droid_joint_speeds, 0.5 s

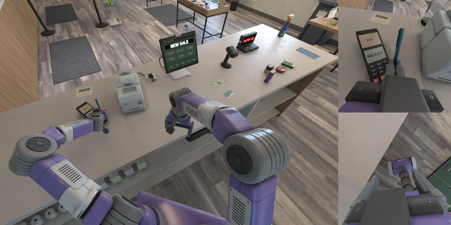R joints -39 41 -2 88 -16 65 45, 422 84 1205, 0 0 -100, 0 -100 0, 94. L joints 77 44 46 100 30 -31 -71, 495 598 1081, 65 50 -58, 61 -79 0, 8. Torso joints 387. Camera 44 22 1821, 60 17 -78, 28 -96 0

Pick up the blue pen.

[0.00, 0.01, 0.00, -0.02, 0.00, 0.01, 0.00, 0.00, -0.03, 0.08, -0.03, -0.08, -0.04, 0.01, -0.01, 1.00, 0.000]
